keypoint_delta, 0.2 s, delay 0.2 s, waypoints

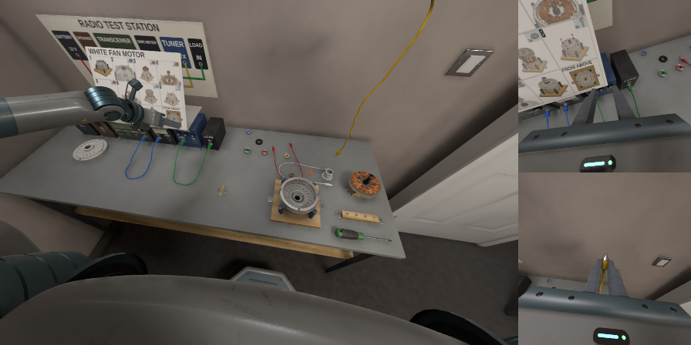R 340 56 482, 14 50 86, 99 0 -16, 15. L -359 462 585, 21 75 63, 95 0 -33, 37. Base. Camera 662, 0 81 59, 100 0 0

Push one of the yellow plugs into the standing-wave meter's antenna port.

R500500500515500497485500502 L500500500 B500499500
